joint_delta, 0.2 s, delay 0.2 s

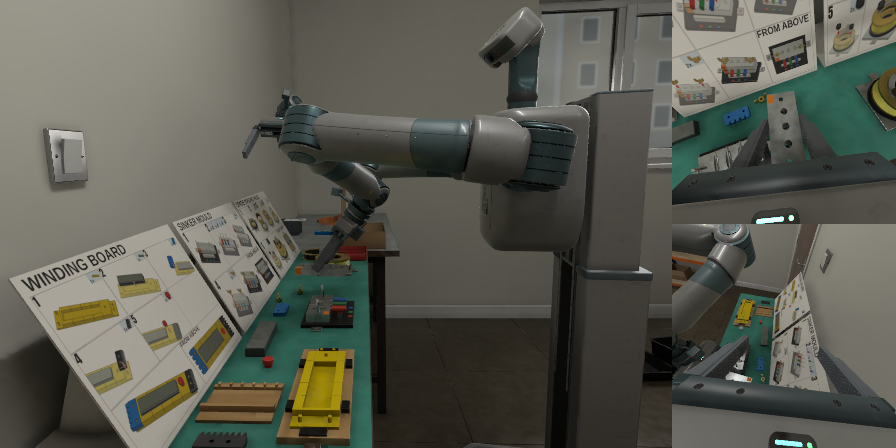R joints 83 33 -46 75 -67 89 -47, 701 -118 1193, 2 82 -57, 100 4 8, 128. L joints 99 -1 -112 115 -126 81 119, 557 -104 880, 59 -5 -80, -9 -100 0, 56. Torso joints 657. Camera 269 1053 1181, 20 -97 -16, -98 -20 -3

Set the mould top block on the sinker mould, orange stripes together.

R500500500500500500501500 L472446532417625666721490
